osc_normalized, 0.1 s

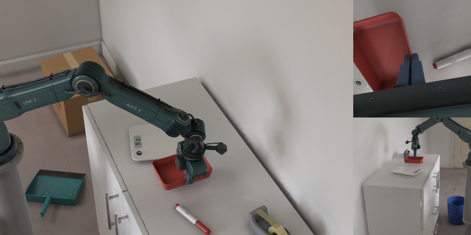R 514 -288 865, 0 14 -99, 1 -99 -14, 2. Camera 19 -1357 2112, 30 70 -65, 92 -39 0

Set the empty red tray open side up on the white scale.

[-0.001, 0.001, 0.002, 0.000, 0.000, 0.000, 1.00]
